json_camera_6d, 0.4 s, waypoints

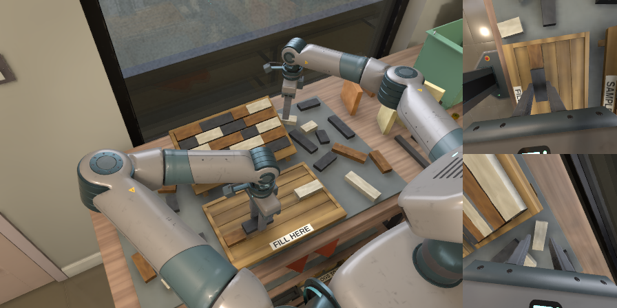R 210 -164 1296, 2 64 77, 21 -75 62, 49. L 78 193 987, 3 64 77, -45 -68 58, 33. Base. Camera 957, -2 -64 -77
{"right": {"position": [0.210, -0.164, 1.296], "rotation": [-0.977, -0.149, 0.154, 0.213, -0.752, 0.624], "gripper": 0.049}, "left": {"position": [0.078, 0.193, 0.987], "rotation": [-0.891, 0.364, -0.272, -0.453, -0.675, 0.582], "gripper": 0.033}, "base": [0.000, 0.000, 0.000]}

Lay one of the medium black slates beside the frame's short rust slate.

{"right": {"position": [0.210, -0.148, 1.316], "rotation": [-0.978, -0.144, 0.151, 0.207, -0.753, 0.625], "gripper": 0.049}, "left": {"position": [0.078, 0.207, 1.003], "rotation": [-0.891, 0.357, -0.281, -0.453, -0.677, 0.579], "gripper": 0.023}, "base": [0.000, 0.001, 0.000]}
